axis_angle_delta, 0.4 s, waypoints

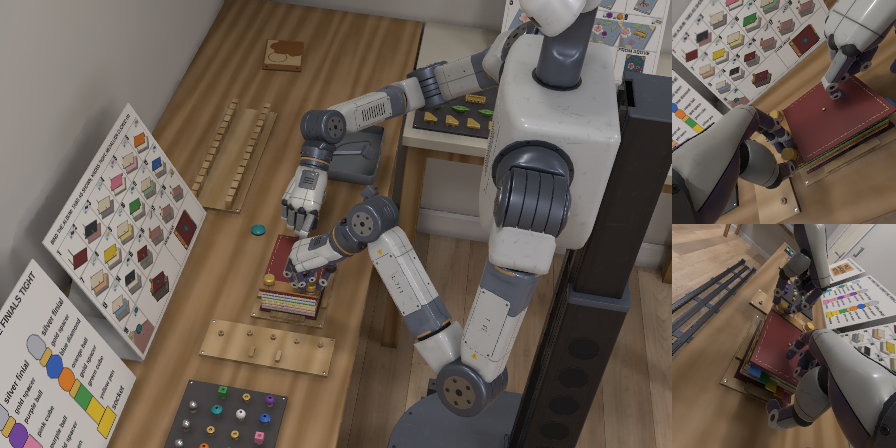R 449 -24 70, 1 18 -98, 9 98 18, 41, tips 15 8 117, 15 86 118, 6 43 74, -10 40 66, -21 39 60. L 416 125 90, 0 0 -100, -100 1 0, 15, tips 15 -30 124, 23 -60 125, 7 -60 125, -10 -42 57, -21 -41 51. Base. Camera 230 1342 1325, 9 -75 -66, -98 -17 6

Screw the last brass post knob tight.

right position: 0.0 0.0 0.0; gripper: 4.1; thumb: 0.0 0.0 0.0; index: 0.0 0.0 0.0; middle: 0.0 0.0 0.0; ring: 0.0 0.0 0.0; little: 0.0 0.0 0.0
left position: 0.0 -0.1 0.1; rotation: 0.00 0.00 -1.00 36.2; gripper: 0.0; thumb: 0.0 -0.8 -0.2; index: -0.1 0.5 -0.2; middle: 0.0 0.3 -0.1; ring: 0.0 -0.1 -0.1; little: 0.0 0.0 0.0
base: 0.0 0.0 0.0
